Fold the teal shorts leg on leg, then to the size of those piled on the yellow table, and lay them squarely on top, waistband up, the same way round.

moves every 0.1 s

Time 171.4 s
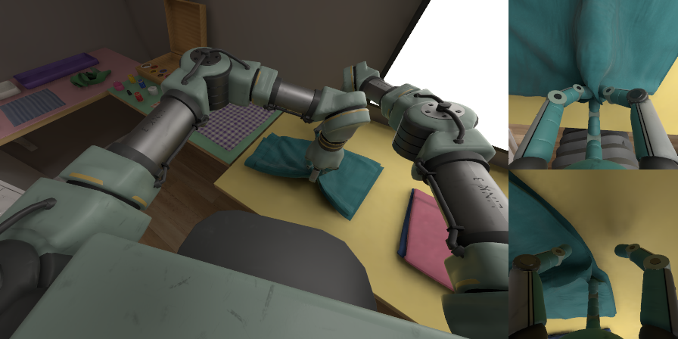C555 R572625382500600499599500517073t500455646i538522646m462522646e578554312 L545613330504600507600496500005t500514643i507496643m491497643e474543336

R501496497 L503482505
R500496497500502500500 L502484505
R500496497 L502487504
L501490502
L500492501
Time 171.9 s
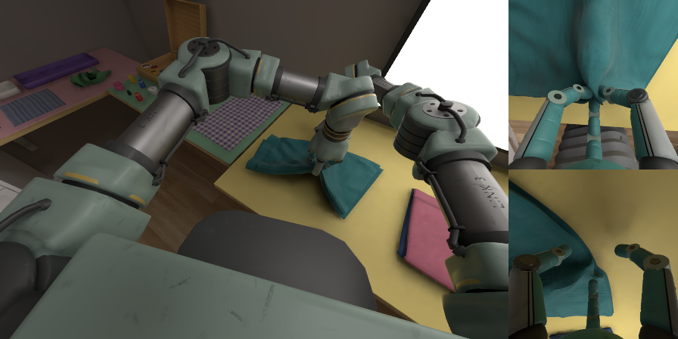C555 R573624382500600499599500515073t500455646i538522646m462522646e578554312 L547607332504600507600496500005t500514643i507496643m491497643e475539336

L500494501
hold
hold
hold
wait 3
R499498495
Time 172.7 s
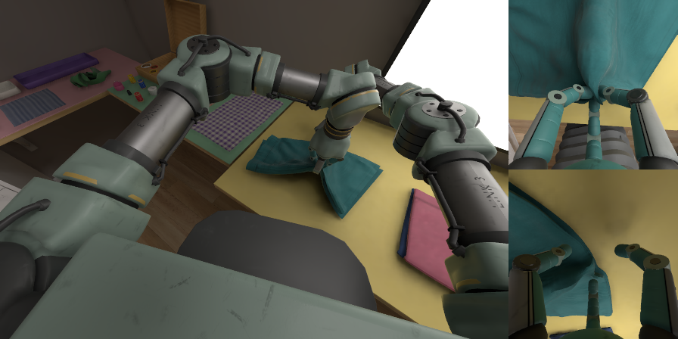C555 R573624382500600499599500515073t500455646i538522646m461522646e578554312 L547606333504600507600496500005t500514643i507497643m491497643e475539336

hold
hold
R499498496
hold
hold
hold
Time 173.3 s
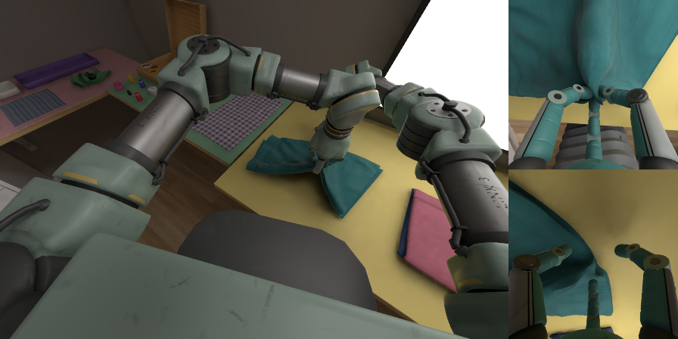C555 R573624382500600499599500515073t500455646i538522646m461522646e579554312 L547606333504600507600496500005t500514643i507497643m491497643e475539336

R499497496500501500500t500497500i503502500m497502500
Rt500488500i511506500m490506500
R498496494499503500500t500485500i513507500m487507500 L499498498
R498496492498505500500t500489500i510506500 L498497498
R497495490496507500500 L498496498
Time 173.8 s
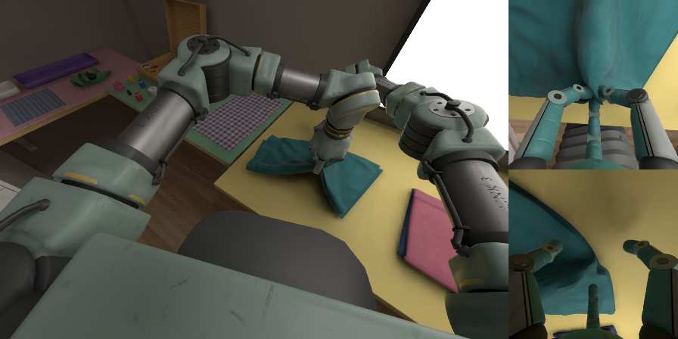C555 R573623381500600498599500511101t500441647i551529647m449529646e580553312 L547606333504600507600496500005t500514643i507497643m491497643e475538336

R497494488495509500500 L498495498
R497492486494510501500 L498495498
R497491484494512501500 L498494498
R497491482493513501500 L498494498
R496491481493515501500 L498494498
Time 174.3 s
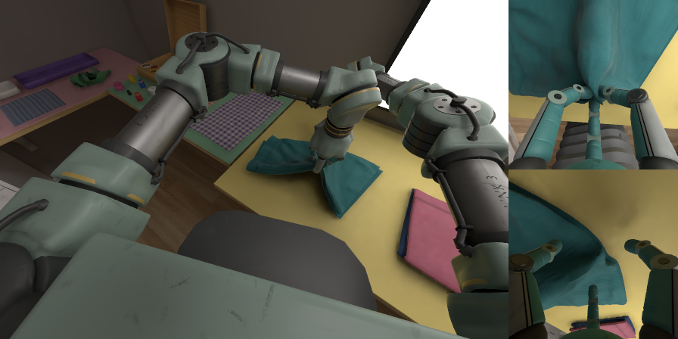C555 R572621376498600490600502497103t500441647i551530647m448529646e581551311 L546605332504600507600496500005t500514643i507497643m491497643e475538336

R496491481492515502500 L498494498
R496491482492515502500 L498494498499500500500
R496490482492515502500 L498494498
R496490482492515501500 L498494498
R497490481492514501500 L498494498
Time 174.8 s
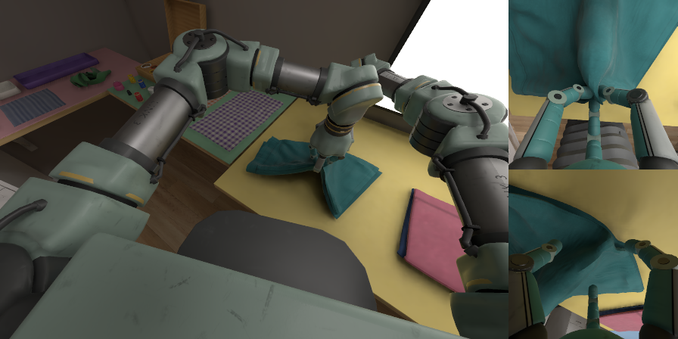C555 R571618370493598481597502477103t500441647i551530647m448529646e583550311 L546603332504600506600496501005t500514643i507497643m491497643e474537336

R496491481493514501500 L498493497
R497491481493514501500 L498493497
R496491482493514502500 L498494497
R497491483493513501500 L498494498
R497492485493512501500 L497495498
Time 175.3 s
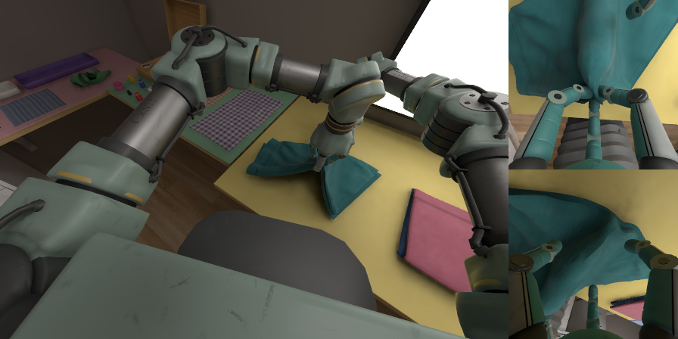C555 R570615363487596474591501459103t500441647i551530647m448529646e587548309 L546602331504600507600496500005t500514643i507497643m491497643e474535336

R498494487495510501500
R497495489496508501500 L498496498
R497496491497506501500
hold
R499497495
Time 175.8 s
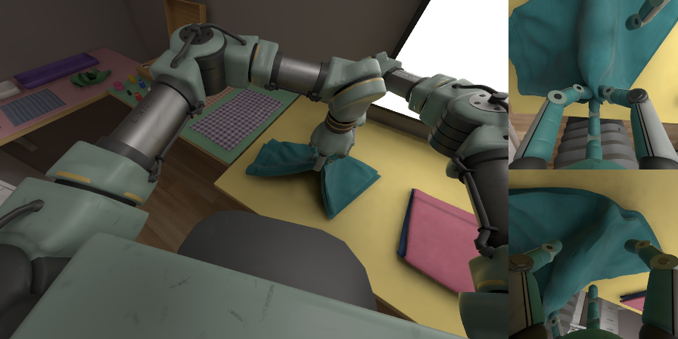C555 R569614360484594470587500451103t500441647i551530647m448529646e589548308 L546601331504600507600496500005t500514643i507497643m491497643e474535336

L498498499
hold
hold
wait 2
R499499499
hold
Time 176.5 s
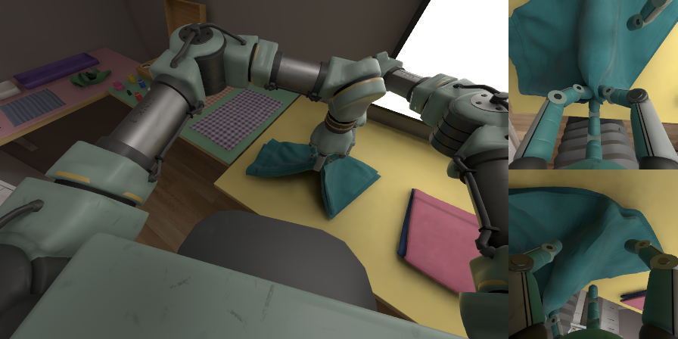C555 R570614360483594470587500451103t500441647i551530647m448529646e590548308 L545601331504600507600496500005t500514643i507497643m491497643e474535336

R498499499
hold
L499498499
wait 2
R499499498
R499501497
R499503497
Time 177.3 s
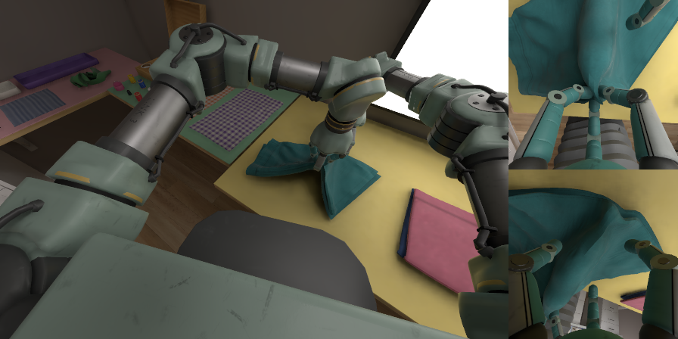C555 R569614361483594470587500451103t500441647i551530647m448529646e589548308 L545601331504600506600496500005t500514643i507497643m491497643e474535336

R499506496
R499510496
R499513495
R498515495
R498515495
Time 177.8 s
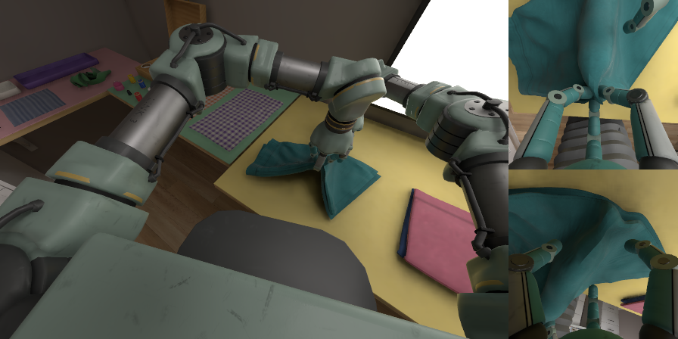C555 R569619360483594470587500451103t500441647i551530647m448529646e590550308 L545601331504600506600496500005t500514643i507497643m491497643e474535336

R498515495
R499515495
R499513495
R499511496
R498508497
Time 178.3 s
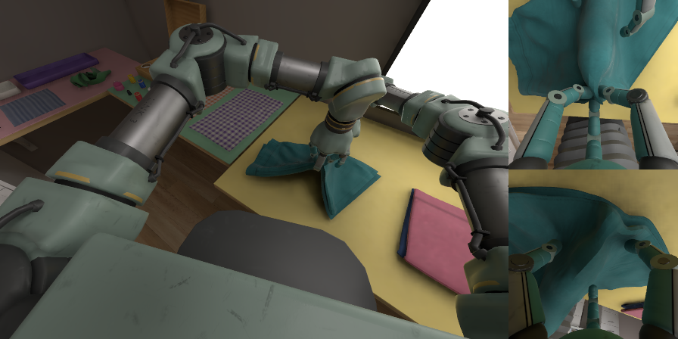C555 R569624359483594470587500451103t500441647i551530647m448529646e591554307 L545601331504600506600496500005t500514643i507497643m491497643e474535336

R498505497t500502500i498499500m502499500
R498503497
R498501498
hold
hold
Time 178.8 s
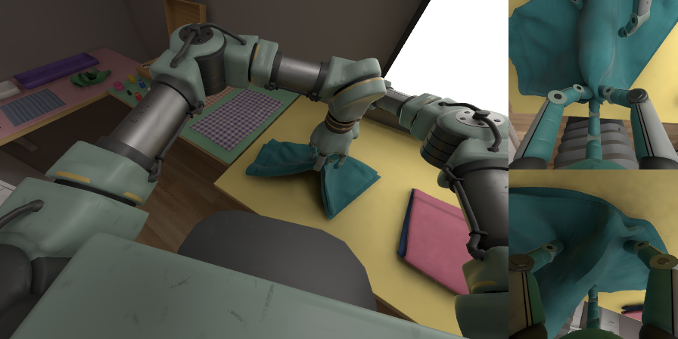C555 R569626359483594470587500451099t500443647i550529647m450529646e591555307 L545601331504600506600496500005t500514643i507497643m491497643e474535336

hold
Rt500502500i498498500m502499500
R498499498t500504500i493496500m507496500
Rt500502500i498499500m502499500
Rt500504500i494496500m507496500
Rt500509500i488493499m512493499
R498499498t500515499i481488497m520489497
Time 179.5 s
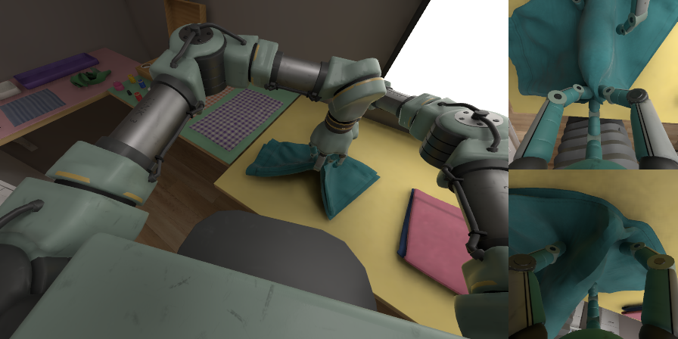C555 R569626359484594470587500451083t500449647i542525646m458524646e590555307 L545601331504600506600496500005t500514643i507497643m491497643e474535336

Rt500517498i480488496m519489496
R498500498t500513498i488493498m512493498
hold
R498500499t500500501i502502502m498501502
Rt500491502i511506503m489507503
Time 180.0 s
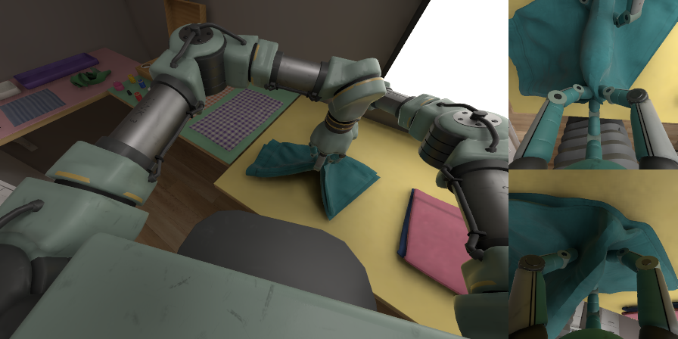C555 R569627359483594470587500451044t500466645i525514644m476514643e590555308 L545601331504600506600496500005t500514643i507497643m491497643e474535336

Rt500487502i516509503m484510503
Rt500489501m486508502
Ri509505500
Ri505503500m496502500
Ri504502500
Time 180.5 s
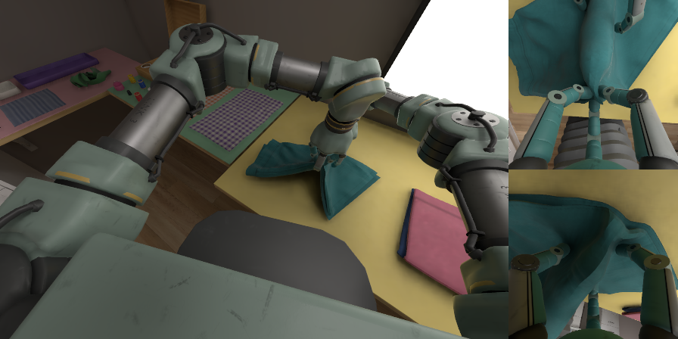C555 R569627359483594470587500451078t500452647i540523647m460523647e590556308 L545601331504600506600496500005t500514643i507497643m491497643e474535336

Rt500501500i500499500m501499500
R499499498t500505499i494496499m506496499
R498499498t500503500i497498500m503498500
R498500498t500505499i494496499m506497499
Rt500512498i486492497m514492497
R498500498t500502500i498499500m503499500
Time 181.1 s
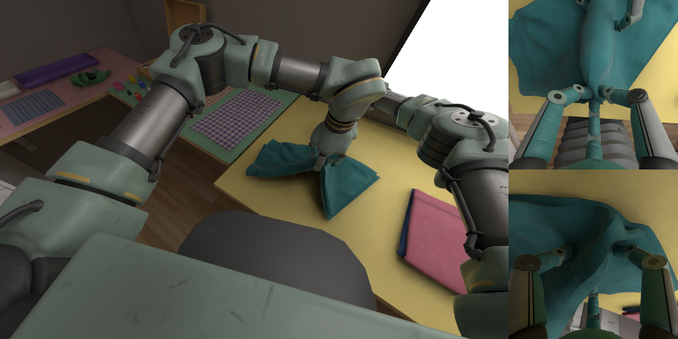C555 R568627359484594470587500451063t500459646i533519646m466519646e589556308 L545601331504600506600496500005t500514643i507497643m491497643e474535336

Rt500508499i491495498m509495498
R498499498t500510498i488493497m512493497
Rt500510499i490494498m510494498
R498499498t500503500i497498500m503498500
Rt500495502i507504503m493504503
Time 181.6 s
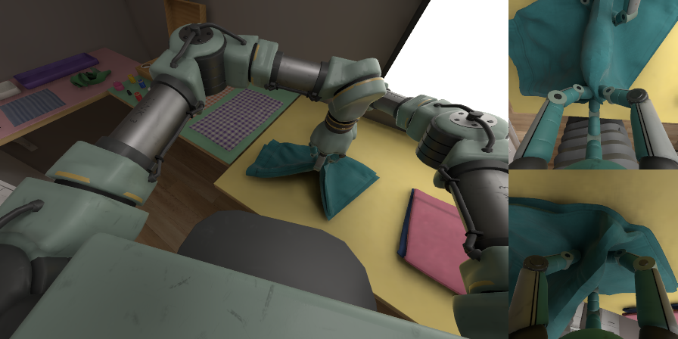C555 R568627359483594470587500451037t500471645i521512643m479512644e589556308 L545601331504600506600496500005t500514643i507497643m491497643e474535336

R498499498t500491502i512507503m488507503
hold
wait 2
Ri503501500
Ri501500500
R499499499t500505499i494497499m506496499
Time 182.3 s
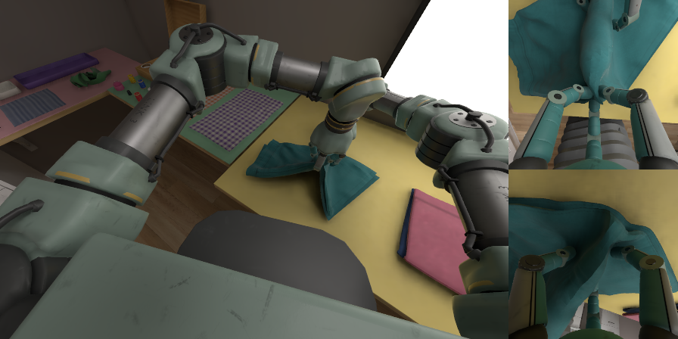C555 R568627359483594470587500451060t500462647i532519646m467519646e589556308 L545601331504600506600496500005t500514643i507497643m491497643e474535336

Rt500510498i488493497m513493497
Rt500514496i483490495m517490494
R498499498t500510498i489493497m512493497
Rt500505500i496497500m504497500
Rt500500501i501500501m499500501
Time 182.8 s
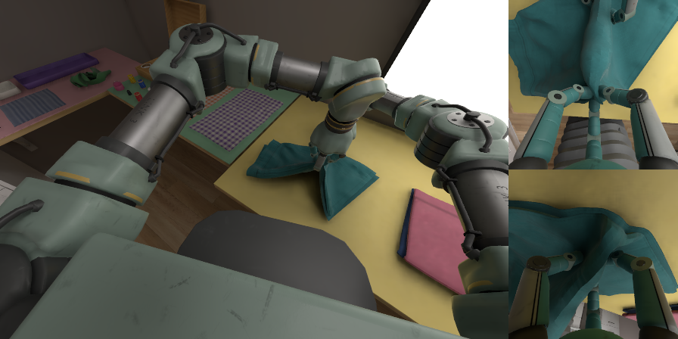C555 R568628359483594470587500451028t500475644i518510643m482510643e589556308 L545601331504600506600496500005t500514643i507497643m491497643e474535336

R498499498t500496501i506503502m494503502
Rt500493502i510505503m490506503
Rt500492502i510506503m490506503
hold
Ri505503501
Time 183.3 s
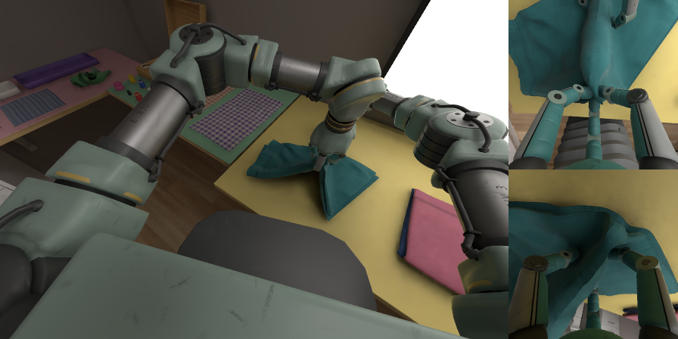C555 R568628359483594470587500451050t500466647i528516646m472516646e589556308 L545601331504600506600496500005t500514643i507497643m491497643e474535336

Rt500503499i497498499m504498499
R498499498t500508498i491495497m509495497
Rt500512497i486491495m515491495
Rt500511497i487492495m513492495
Rt500511497i487492495m513492495
R499499498t500506499i494497499m506497499
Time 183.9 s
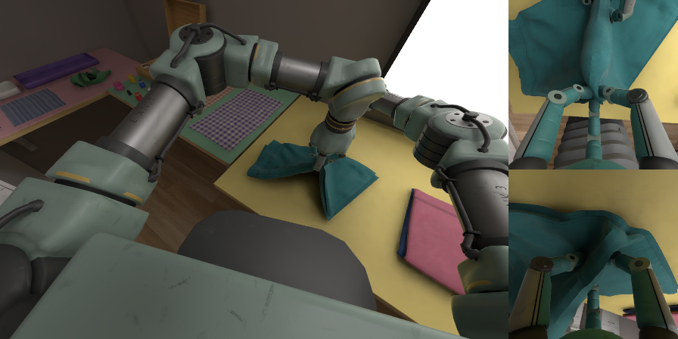C555 R568628359483594470587500451021t500478644i515509642m486508642e588556308 L545601331504600506600496500005t500514643i507497643m491497643e474535336

R498500498t500502500i498499501m501499501
Rt500500501i502501503m497501503
R498500498t500500501i503501502m497501502
R498500498t500498502i505503503m495503503
R498501498t500496502i504502503m496502503
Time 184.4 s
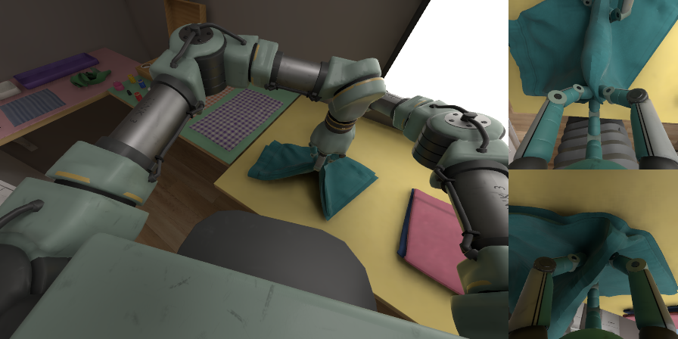C555 R567628359483594470587500451018t500480645i513508643m486508643e588557308 L545601331504600506600496500005t500514643i507497643m491497643e474535336

Rt500501500i499499500m502499500
R498500499t500506498i493495497m508495497
Rt500505498i494496497m507496497
Rt500502500i497498500m503498500
Ri501500501m499500501
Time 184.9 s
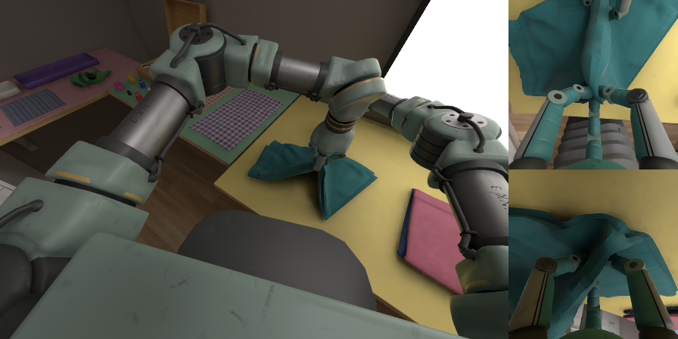C555 R567629360483594470587500451013t500482645i510507643m490506643e587557309 L545601331504600506600496500004t500514643i507497643m491497643e474535336

Rt500499501i502501502m498501502
Rt500502500i500499501m500499500
R498499498t500502500
Rt500506498i495496497m505496497
R498500498t500510496i489493494m511493494
R498500498t500517492i482489488m518489488
R498500498t500519490i480487485m521487485
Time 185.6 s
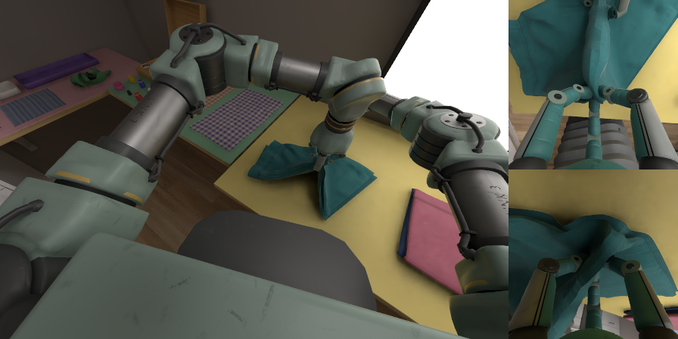C555 R567629360483594470587500451004t500484645i505505642m494505642e587557309 L545601331504600506600496500004t500514643i507497643m491497643e474535336

R498500498t500523487i479486483m522485482
Rt500523486i479486482m523485481
R498500498t500523486m524485480
Rt500523486i478486481
R498500498
R498500498
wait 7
R499498498
R499496499501500499500 L498498498
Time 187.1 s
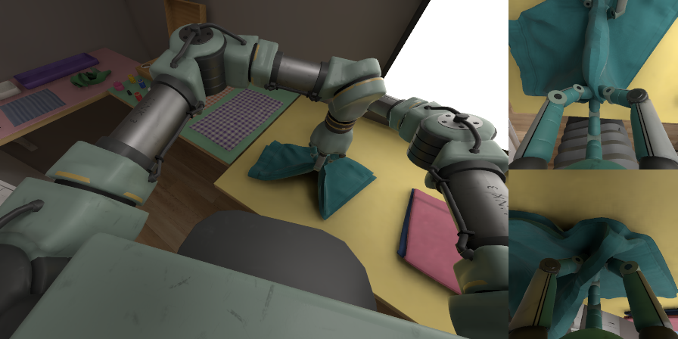C555 R566630360483594470587500451003t500485645i504504642m494506643e587558309 L545601331504600506600496500004t500514644i507497643m491497643e474535336

R499493499
R499490499502500498500 L497497497501500500500
R499487499 L497497496
R499485499503500498500 L497496496502500499500
R499482500504500498500 L497496495
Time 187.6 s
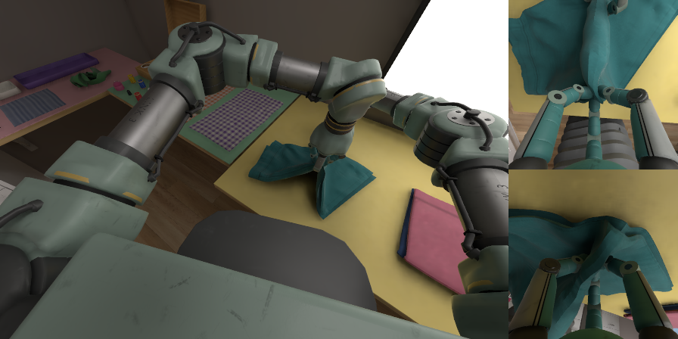C555 R567626360485595472587499451003t500485645i504504642m494506643e588555308 L545600330504600508600496500004t500514643i507497643m491497643e473534336

R499479501504500498500 L497495495502500499500
R499477501505500498500 L497494495502500499500
R499476501504500497500 L497493495502500499500
R499474500505500497500 L497492495502500498500
R499474500504500497500 L497492495503500498500
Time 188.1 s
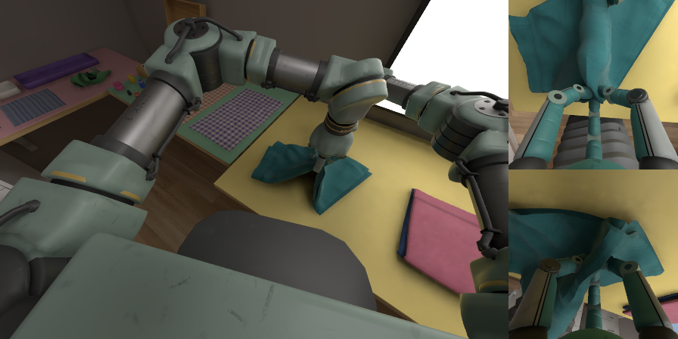C555 R567618362488597478587499451003t500485645i504504642m494506643e592550307 L544598329506599510600494500004t500514643i507497643m491497643e472533336

R499473500505500497500 L497492495
R498473500505500497500 L497491495502500499500
R498472500505500497500 L498490496
R499471500505500497500 L498489496501500499500
R499471500505500497500m524484479 L498488496501500499500
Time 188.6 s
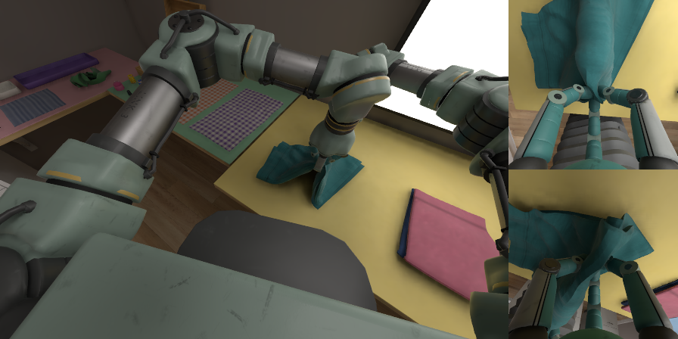C555 R567608362492599485587499451003t500485645i504504642m494506643e595543305 L544595328507599512600493500004t500514643i507497643m491497643e471531336

R499470499505500497500 L498486496502500499500
R498470499505500497500 L498485496
R498471499505500497500 L498485496
R498472499504500497500 L498485497
R498475499504500498500 L498486497501500499500
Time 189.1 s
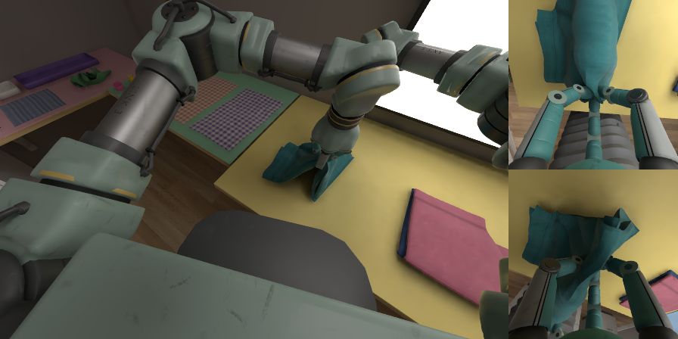C555 R567598363496600491587499451003t500485645i504504642m494505643e597536303 L544590327508599514600492500004t500514643i507497643m491497643e471527335

R498478499503500498500 L498487498
R498481499503500499500 L499489498
R498484499502500499500 L499490498
R499488499502500499500 L499492498
R499492499
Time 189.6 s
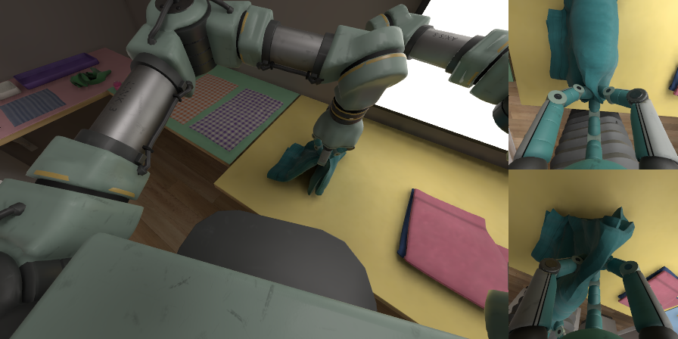C555 R566592363497600495587500451003t500485645i504504642m494505643e598531302 L544587326509599515600491500004t500514643i507497643m491497643e470525334

R499495499
hold
L499498499
hold
hold
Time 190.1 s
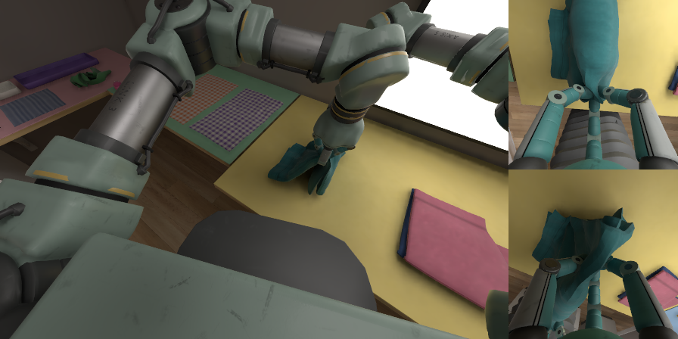C555 R566592363498600495587499451003t500485645i504504642m494505643e598531302 L544586326509599515600491500004t500514643i507497643m491497643e470524334

hold
hold
R499497499
hold
hold
hold
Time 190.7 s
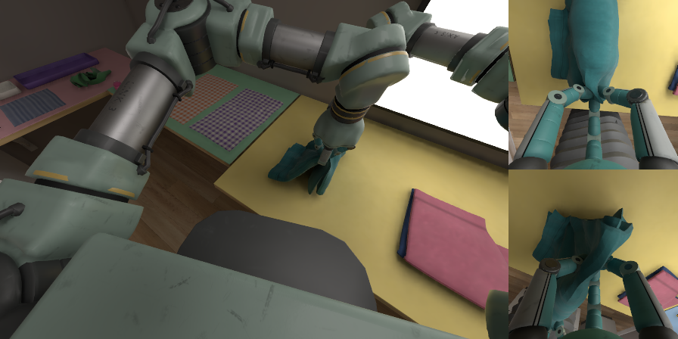C555 R566591363498600495587500451003t500485645i504504642m494505643e598530302 L544586326509599515600491500004t500514643i507497643m491497643e470524334

hold
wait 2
R499498499500502500500 L498498499500502500500
R498496499500504500500 L498496499500504500500
R498494499 L498494499
R498491499500503500500 L499492499500503500500
